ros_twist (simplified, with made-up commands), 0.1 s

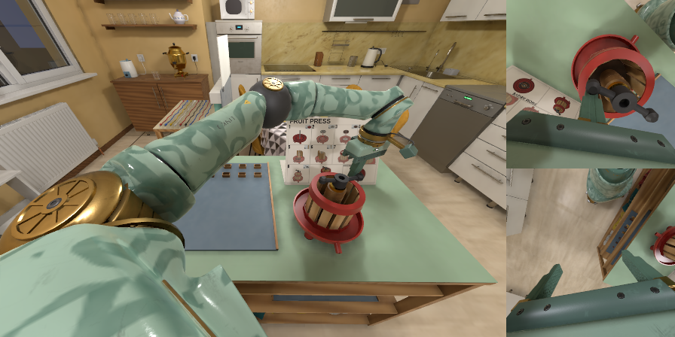R 390 -271 378, 0 0 -100, 0 100 0, 110. L 625 164 211, 0 0 -100, -95 31 0, 0. Base. Head 50 40. Camera 133 65 564, 49 59 -64, 76 -64 0

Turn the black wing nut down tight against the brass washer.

right_twist: {linear: {x: 0.000, y: 0.000, z: 0.000}, angular: {x: 0.00, y: 0.00, z: 0.00}}
right_gripper: {position: 0.110}
left_twist: {linear: {x: -0.160, y: -0.137, z: -0.002}, angular: {x: 0.00, y: 0.00, z: 0.00}}
left_gripper: {position: 0.000}
cmd_vel: {linear: {x: 0.000, y: 0.000}, angular: {z: 0.00}}
head: {pan: 0.00, tilt: 0.00}
